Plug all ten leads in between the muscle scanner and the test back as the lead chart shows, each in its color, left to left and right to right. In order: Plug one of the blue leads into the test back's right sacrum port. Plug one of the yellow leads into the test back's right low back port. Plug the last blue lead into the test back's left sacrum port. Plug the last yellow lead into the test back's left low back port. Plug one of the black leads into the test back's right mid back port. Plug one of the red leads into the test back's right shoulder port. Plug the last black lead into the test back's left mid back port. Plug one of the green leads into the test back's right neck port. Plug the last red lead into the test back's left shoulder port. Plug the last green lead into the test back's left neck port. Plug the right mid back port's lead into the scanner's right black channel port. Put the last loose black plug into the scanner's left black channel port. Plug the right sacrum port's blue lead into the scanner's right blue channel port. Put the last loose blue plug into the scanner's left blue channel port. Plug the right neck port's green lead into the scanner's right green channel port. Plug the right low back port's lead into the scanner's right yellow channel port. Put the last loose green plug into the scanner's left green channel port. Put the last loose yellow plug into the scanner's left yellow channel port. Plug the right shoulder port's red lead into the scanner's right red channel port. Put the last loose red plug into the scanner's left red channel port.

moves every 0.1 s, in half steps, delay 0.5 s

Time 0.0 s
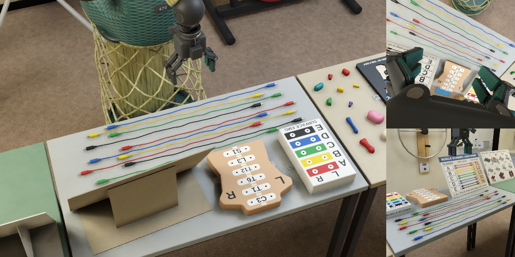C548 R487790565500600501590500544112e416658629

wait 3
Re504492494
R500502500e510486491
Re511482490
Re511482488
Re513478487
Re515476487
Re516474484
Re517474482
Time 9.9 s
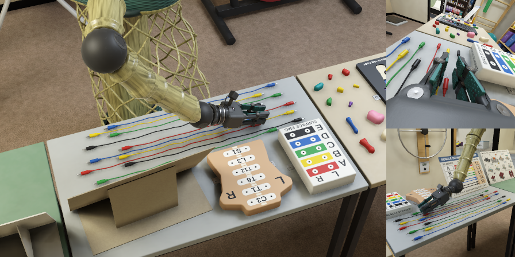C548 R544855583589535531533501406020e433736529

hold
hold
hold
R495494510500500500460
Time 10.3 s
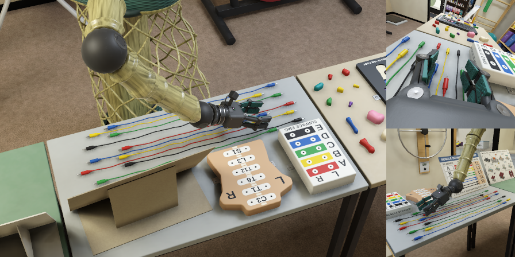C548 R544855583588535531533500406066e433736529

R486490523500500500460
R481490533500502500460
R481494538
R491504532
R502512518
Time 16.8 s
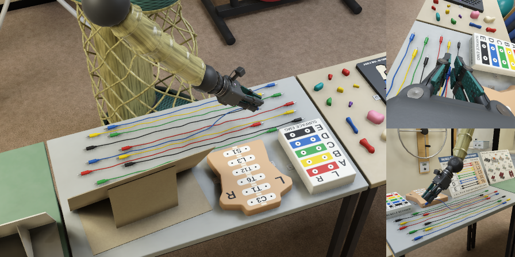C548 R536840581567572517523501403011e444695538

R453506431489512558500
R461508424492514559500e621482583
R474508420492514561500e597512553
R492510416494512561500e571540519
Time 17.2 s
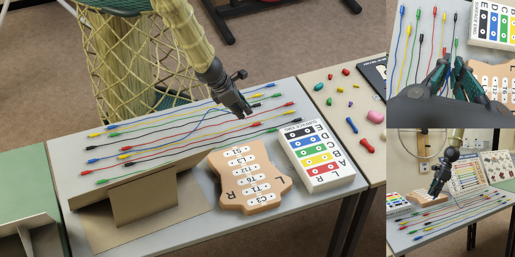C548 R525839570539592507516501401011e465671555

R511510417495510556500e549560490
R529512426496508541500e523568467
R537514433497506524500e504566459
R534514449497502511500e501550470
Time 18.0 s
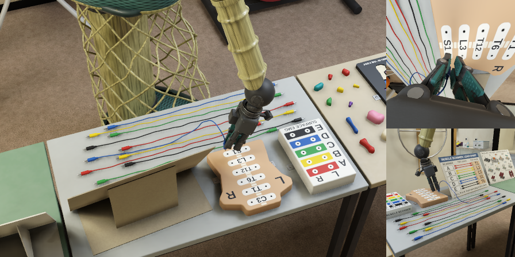C548 R521843538467594501499500400011e493680564

R500500500
hold
R501502502
R501506504499500503500
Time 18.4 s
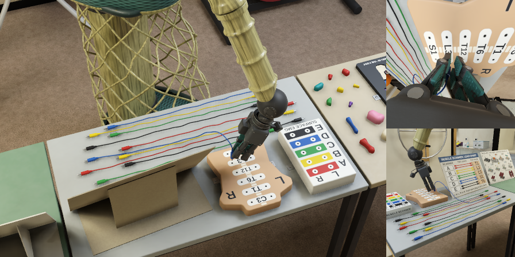C548 R524844533465594500499500400011e493684562

R499508504
R499510504
R499512503
R500510500
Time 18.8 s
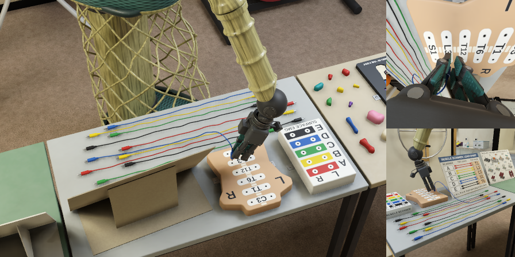C548 R524845533465594500499500400011e493684562

R500508500
R501508502
R501510502
R500510500
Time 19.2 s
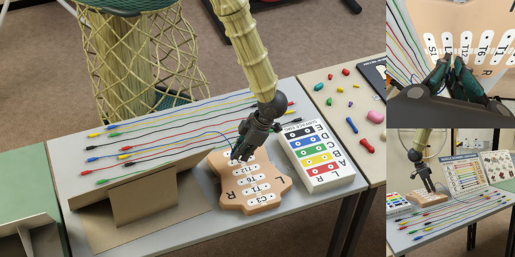C548 R524847534464593499499499400011e495686562

R498512501
R498512501
R497512499
R497512499
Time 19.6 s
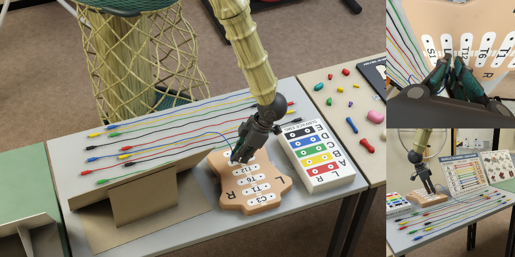C548 R525849534464593499499499400011e496688562

R497516499
R500518500
R499518498
R500500500
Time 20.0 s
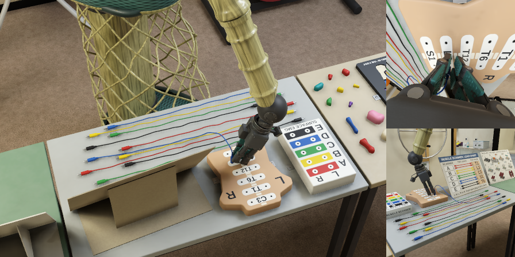C548 R524851534464593500499499400011e496689561

hold
hold
R500500500500500500500
hold
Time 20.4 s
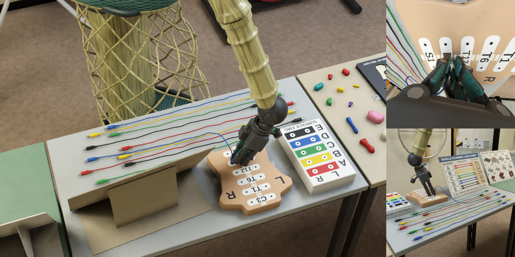C548 R525852534463593500499499400011e497691561

hold
R497496499
R497490499
R498484501
R500478500
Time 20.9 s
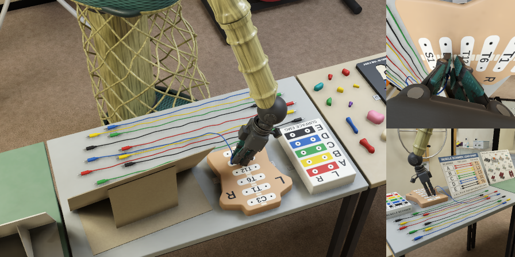C548 R525852534464593499499499400011e497690561

R500472500
R501470502
R497480511
R493490523
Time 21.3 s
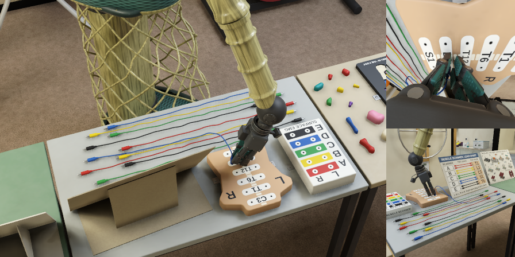C548 R524852534465594500499500400011e495689560

R488496533
R486498540e512484517
R490500533
R494502521
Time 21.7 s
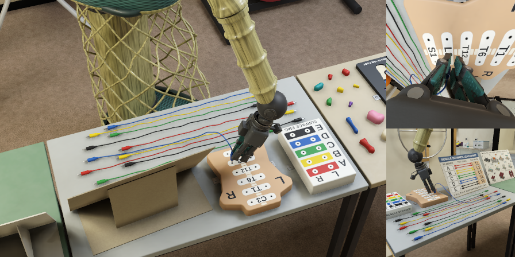C548 R524846535464593499499499400011e494686562

R497502511
hold
hold
hold
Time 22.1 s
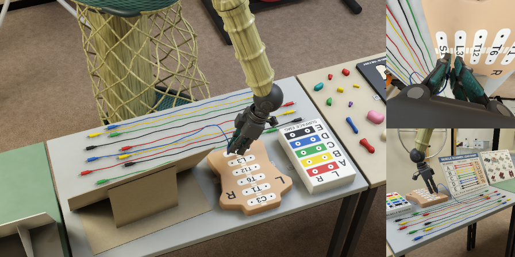C548 R521846542464593499499499400011e496682565

hold
hold
hold
hold
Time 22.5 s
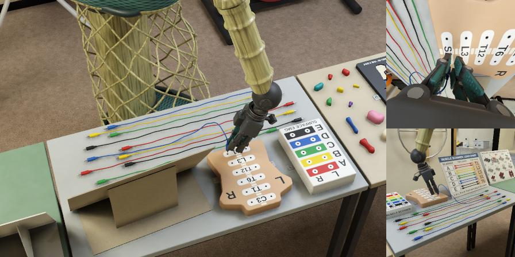C548 R521847543464593499499499400011e496682565

R501500502
R499504503
R499508503
R501510502
R501510502
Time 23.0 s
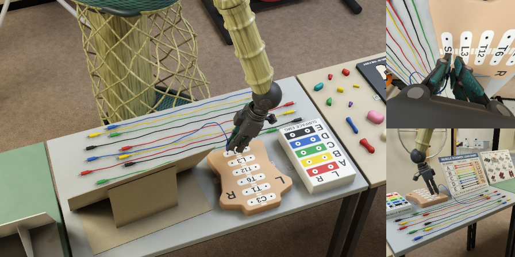C548 R521846543464593499499499400011e496682565

R500510500
R500510500
R501512502
R501512502
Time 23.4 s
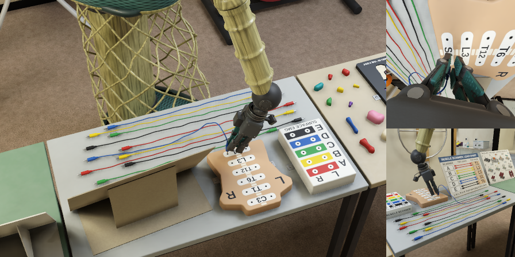C548 R521848543464593499499499400011e497683565

R500512500
R498512501
R498516501
R498518501
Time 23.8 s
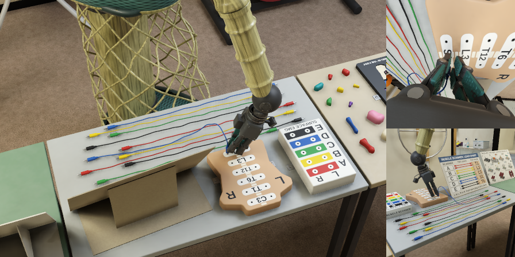C548 R521850543464593499499499400011e498685564

R500518500
R500500500
hold
hold
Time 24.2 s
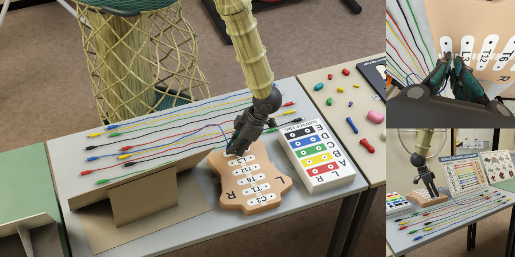C548 R521852543463593499499499400011e499687564

hold
hold
hold
R500500500500500500514
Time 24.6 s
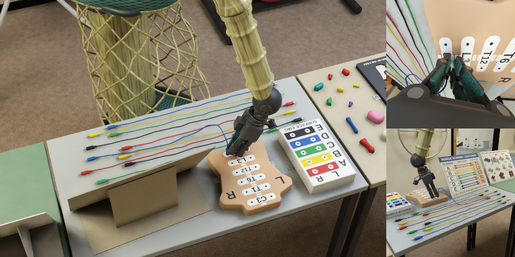C548 R521852543464593500499499400011e498687564

R498500501500500500509
hold
hold
R503496501
R514478504
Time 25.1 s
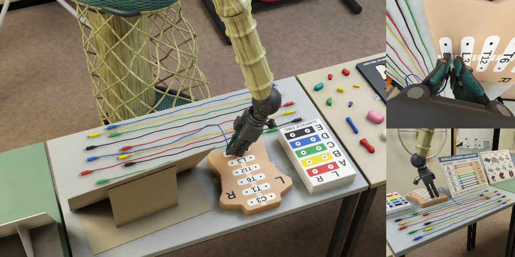C548 R521852543464593500499499400011e498687564

R525458513499500498500
R532442534500498487500
R531440557500494475500e469428522
R523456572501490458500e459424522
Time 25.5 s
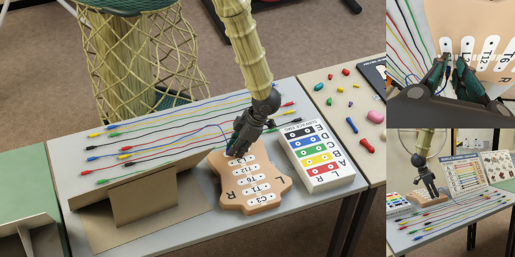C548 R521852543464593500499499400020e498687564

R516474581502488447500e457434518
R509488581505490444500
R506496578506490448500
R504504578508490447500e523484532
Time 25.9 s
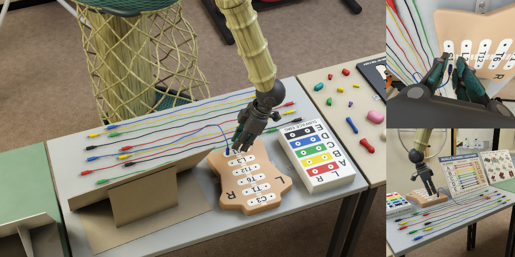C548 R527843548470596499500499400020e494676567

R503506581508488447500e523506514
R501510582508488447500e511530482
R499514580511488442500
R500518584512488439500
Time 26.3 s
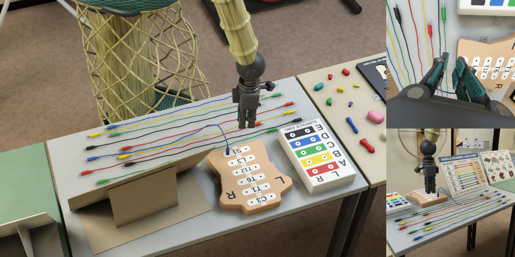C548 R530838565508600500508499400020e490664573

R502520585514488439500
R504524585514488441500
R504526577514488445500
R506528570515488449500
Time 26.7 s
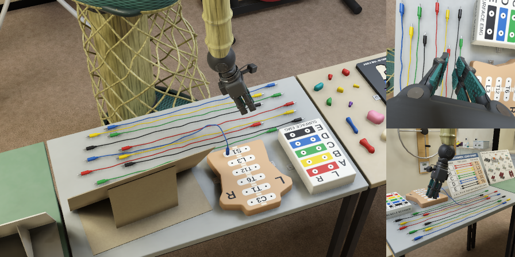C548 R531839583546589507516500401020e493670571

R512538563512492460500
R518546557508494472500
R522544541505496484500
R520536523503498495500
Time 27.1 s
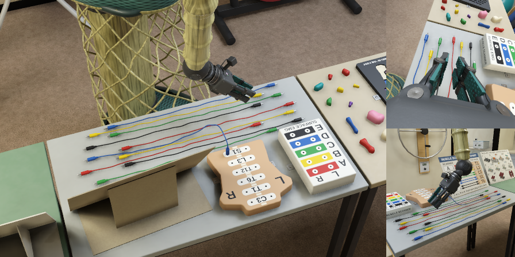C548 R532843601578560520525500403020e489697553

R511522509
hold
hold
hold
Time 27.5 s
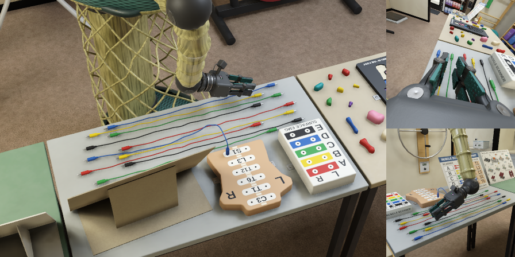C548 R535851614589536528530500405020e489723546

hold
hold
hold
hold
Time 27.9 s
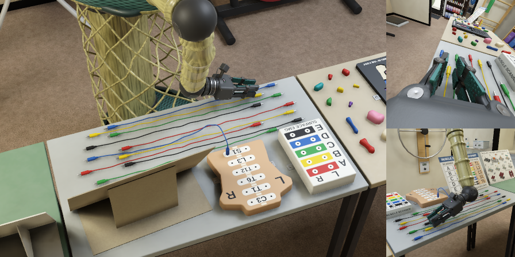C548 R537855616589535529531500405020e491726547

R502502499
R504506501
R506508500500502500500
R508506499
R507506502
R505508503
R506508500
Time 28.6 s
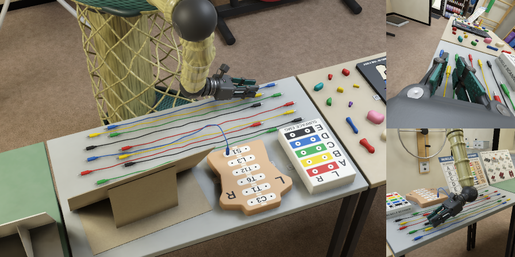C548 R538856616589535529531500405020e491726547

R506506500
R505506503e510504505
R505508503
R507508502
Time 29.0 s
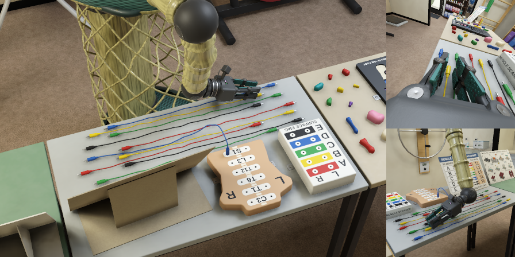C548 R539858616589535528530500405020e492728547

R507508502
R498500501
hold
hold
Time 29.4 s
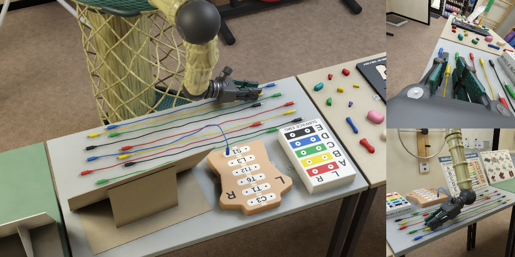C548 R540859616589535528530500405020e494729548

hold
R501500502
hold
hold
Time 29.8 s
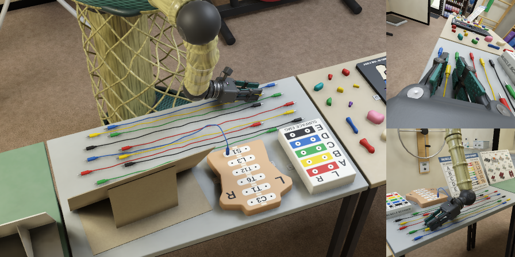C548 R540859616589535528530500405020e494730548

R503498503
R505498503
R503502501
R501506502
R501510502
R500498500
hold
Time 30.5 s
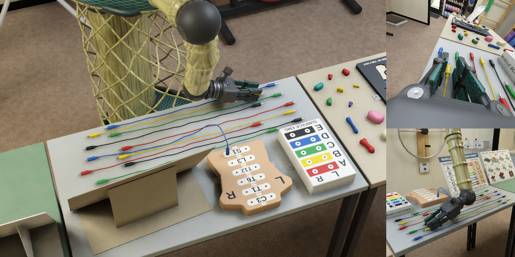C548 R541859616589535528530500405020e494729548

hold
hold
hold
hold
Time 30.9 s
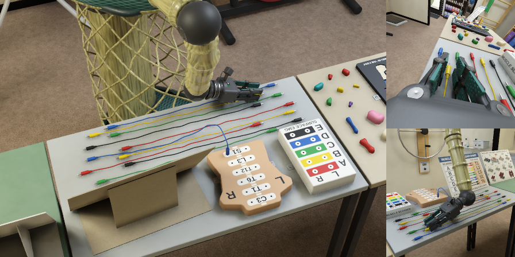C548 R541859616590535528530500405020e494730548

R501500502500500500480
hold
hold
hold
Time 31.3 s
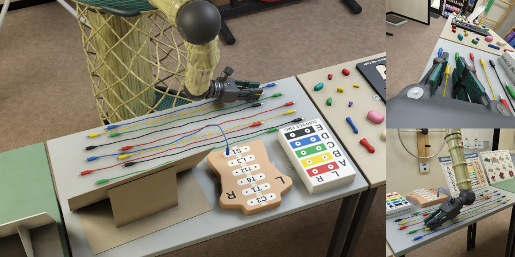C548 R541859616589535528530500405020e494729548

R498494501
R497472499
R498450492499500503500e474444490
R496434482496502514500e465408495
R494426475493504523500e472374511
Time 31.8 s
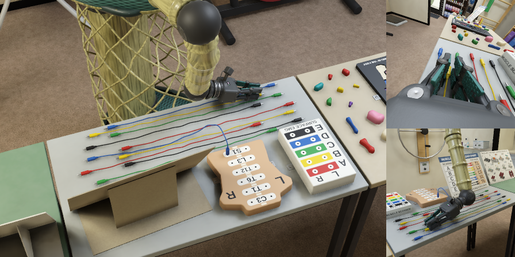C548 R541859616589535528530500405011e494730548

R491432465491506532500e485354532
R490442455491508537500e492350547
R488448449490508539500e494352561
R481454435489510544500e494352573
